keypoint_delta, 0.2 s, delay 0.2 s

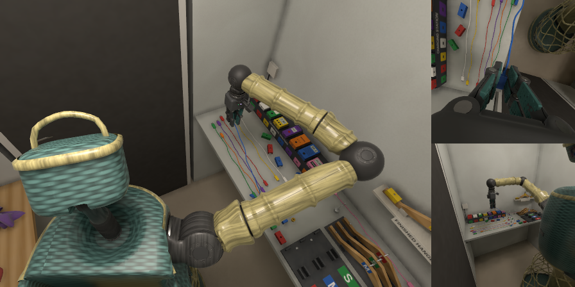R 131 858 749, 1 100 -1, -89 0 -46, 16. Base. Camera 1180, 5 81 58, 100 -6 0

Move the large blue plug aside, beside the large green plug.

R469575561486500494514500509 B500500500
